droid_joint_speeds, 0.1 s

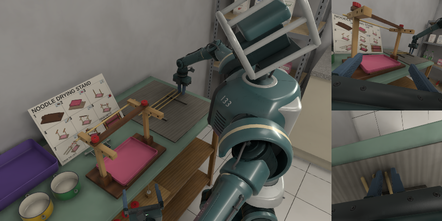R joints 64 75 -108 46 119 -55 82, 328 -689 30, 1 0 -100, -87 49 -1, 21. L joints 61 55 -124 93 49 61 3, 387 146 123, 38 -92 12, -92 -39 -3, 110. Torso joints 455. Base. Camera 194 700 932, 13 -79 -60, -99 -16 -1

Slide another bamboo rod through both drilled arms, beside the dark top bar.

[-0.01, -0.01, 0.00, -0.01, 0.01, 0.00, -0.01, 1.00, 0.00, 0.00, 0.00, 0.00, 0.00, 0.00, 0.00, 0.00, 0.000, 0.000, 0.000, 0.00]
